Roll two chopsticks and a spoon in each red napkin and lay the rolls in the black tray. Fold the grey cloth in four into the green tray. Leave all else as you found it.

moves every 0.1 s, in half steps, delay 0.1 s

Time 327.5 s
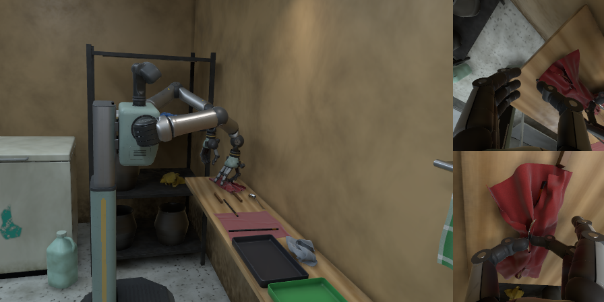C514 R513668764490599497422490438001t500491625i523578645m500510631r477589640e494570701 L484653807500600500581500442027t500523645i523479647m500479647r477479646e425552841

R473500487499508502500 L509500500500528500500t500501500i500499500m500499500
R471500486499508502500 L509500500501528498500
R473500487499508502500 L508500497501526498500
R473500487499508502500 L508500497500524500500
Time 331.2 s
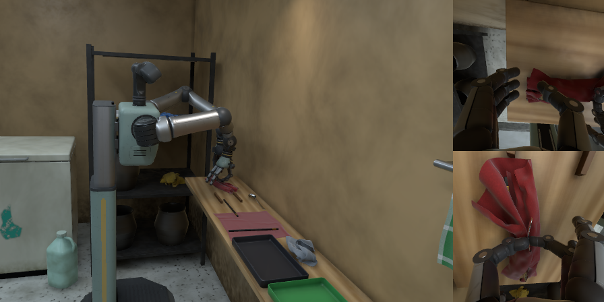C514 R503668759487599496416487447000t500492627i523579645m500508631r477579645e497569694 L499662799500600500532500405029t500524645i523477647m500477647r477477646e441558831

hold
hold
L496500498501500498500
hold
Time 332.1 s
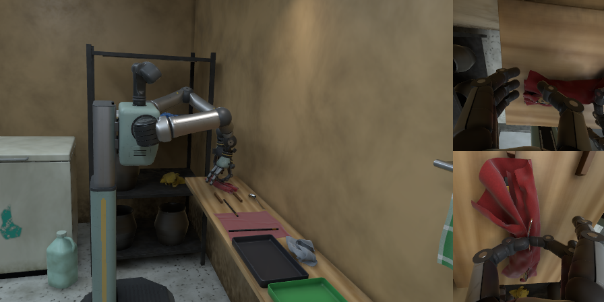C514 R503668759486599496416487447000t500492627i523579645m500508631r477579645e497569694 L500663798500600500531500405029t500524645i523477647m500477647r477477646e441558831

L492526494
L494528493
L496524494
L497522496
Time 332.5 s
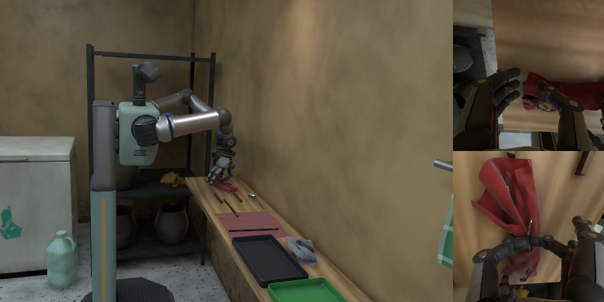C514 R503668759486599496416487447000t500492627i523579645m500508631r477579645e497569694 L499669797500600500531500405029t500524645i523478647m500478647r477478646e442562831

L498520499
L498516499
L498512499
L499510497
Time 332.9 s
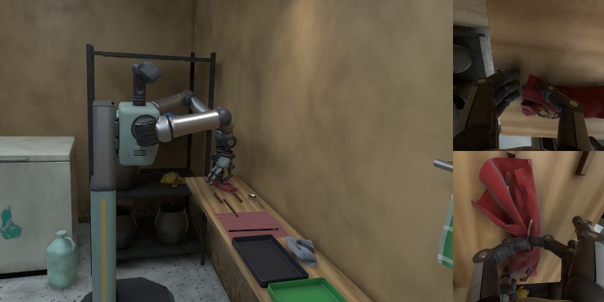C514 R503668759487599496416487447000t500492627i523579645m500508631r477579645e497569694 L499673797500600500531500405029t500524645i523478647m500478647r477478646e443564831

hold
hold
Lt500498500i500502500m500502500r500501500
hold
Lt500492498i500504499m500505499r500504499
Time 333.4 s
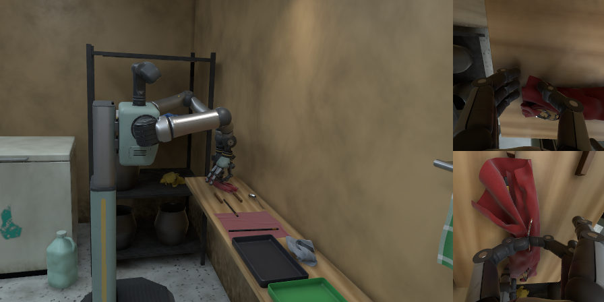C514 R503668759487599496416487447000t500492627i523579645m500508631r477579645e497569694 L499673797500600500531500405027t500523645i523479647m500478647r477478646e443564831

L499504497t500486495i500507498m500508498r500507498
Lt500488496
L500502496t500486495i500508498m500508498r500508498
L501500494t500489495i500507498m500507498r500507498
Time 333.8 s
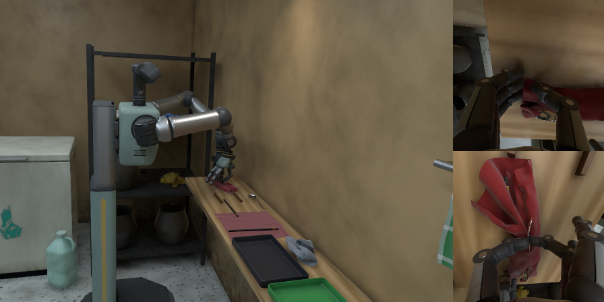C514 R503668759486599496416487447000t500492627i523579645m500508631r477579645e497569694 L499673797500600500531500405009t500512641i523485645m500485645r477484645e443564831

L501500494t500490496i500507498m500507498r500507498
L501500494t500493498i500505499m500506499r500506499
L502500492i500504500
L500500491t500495499i500503500m500506499r500503500
